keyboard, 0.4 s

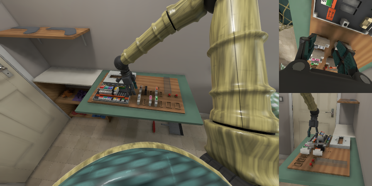R -48 501 514, 27 96 -3, 14 0 99, 60. Base. Head -12 46. Camera 628, 0 72 69, 100 0 0

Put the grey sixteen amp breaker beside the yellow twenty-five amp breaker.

> d50 s22
